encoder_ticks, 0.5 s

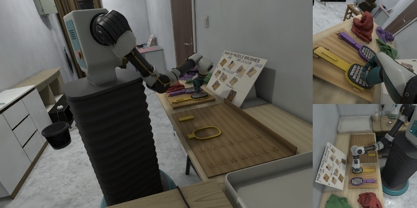R joints 29 -4 77 29 -87 -60, 538 -101 71, 0 0 -100, 43 90 0, 0, tips 16 38 123, 16 56 124, 6 43 73, -10 40 65, -21 39 59. Torso joints 413. Base. Camera -270 -858 525, 48 77 -42, 80 -58 -14
2377,1999,2920,2374,1056,1365,0,16,38,123,16,56,124,6,43,73,-10,40,65,-21,39,59,413,0,0,2048

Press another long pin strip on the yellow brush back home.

2382,2001,2917,2377,1054,1367,4,15,33,125,16,60,126,6,43,75,-10,40,66,-21,39,60,413,0,0,2048
